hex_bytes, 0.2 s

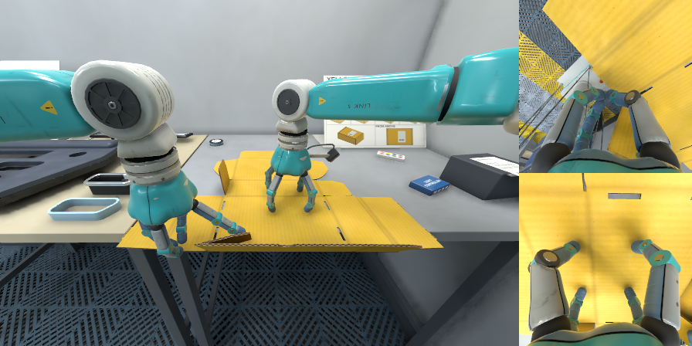R 66 254 348, 0 100 0, -70 -1 -71, 92, tips 0 -53 123, 53 0 123, 0 53 123, -53 0 123. L -128 236 200, 1 100 0, -8 0 100, 7, tips 0 10 123, 10 0 123, 0 -10 124, -99 0 106. Base. Head 0 29. Camera 1089, 0 48 88, 100 0 0

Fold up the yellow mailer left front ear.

8008008008008008004598008008008008008008008008008008008007F67D4813800800800F12800800800800800800800800800800800800800800800800800
